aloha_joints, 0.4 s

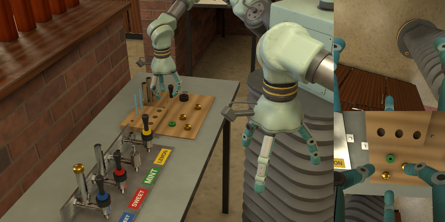R joints 41 104 -68 123 -115 74 -14, 249 -512 150, 0 0 -100, -97 -26 0, 54, tips 0 -35 146, 30 17 146, -30 17 146. L joints 102 48 -79 120 -119 129 -61, 399 213 354, 0 0 -100, 0 -100 0, 142, tips 0 82 147, 71 -41 147, -71 -41 147. Torso joints 460. Base. Camera 862 664 849, -40 -76 -51, -87 50 -6
[1.783, 0.836, -1.378, 2.103, -2.071, 2.249, -1.060, 1.00, 0.000, 0.082, 0.147, 0.071, -0.041, 0.147, -0.071, -0.041, 0.147, 0.724, 1.823, -1.178, 2.151, -2.014, 1.299, -0.237, 0.38, 0.000, -0.035, 0.146, 0.030, 0.017, 0.146, -0.030, 0.017, 0.146, 0.460, 0.000, 0.000, 0.000]

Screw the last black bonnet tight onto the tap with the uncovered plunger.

[1.782, 0.835, -1.379, 2.102, -2.072, 2.248, -1.060, 1.00, 0.000, 0.082, 0.147, 0.071, -0.041, 0.147, -0.071, -0.041, 0.147, 0.745, 1.954, -1.520, 2.017, -1.860, 0.923, -0.415, 0.38, 0.000, -0.035, 0.146, 0.031, 0.017, 0.146, -0.030, 0.017, 0.146, 0.460, 0.000, 0.000, 0.000]
